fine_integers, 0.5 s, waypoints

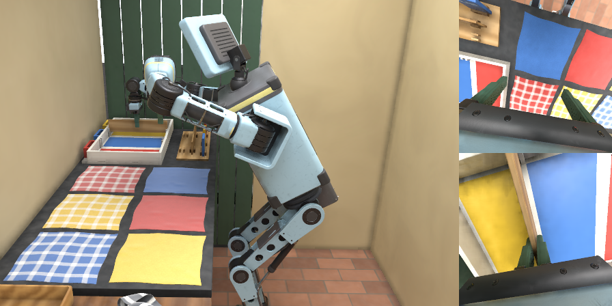R 626 -499 879, -4 0 -100, 0 100 0, 7. L 431 -30 1066, 0 0 -100, 0 100 0, 110. Base. Camera 201 1653 1569, -2 -93 -36, -100 1 3
62570,-49868,87936,3,-31048,-55,742,43134,-3020,106591,24,-31413,1,11000,0,0,0

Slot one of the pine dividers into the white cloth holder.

62565,-49810,86701,2,-31058,-53,0,43111,-3014,106603,24,-31410,4,11000,5,3,1
